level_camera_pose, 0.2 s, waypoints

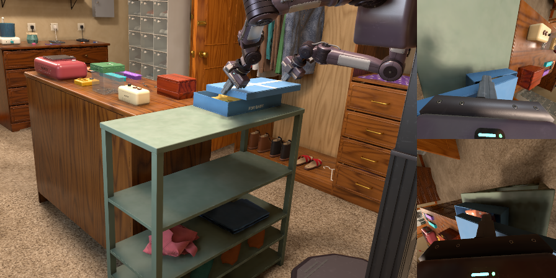R 375 348 1896, -38 81 44, 56 58 -59, 0. L 83 346 1618, -44 81 40, -55 -59 59, 0. Base. Camera 1362, 2 33 94, 100 -5 0
R594587724462581544556558441000 L521587654456581540445441559000 B500500500

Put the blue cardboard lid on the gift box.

R587588731459581542557559443000 L517587665457581541443441557000 B501500500
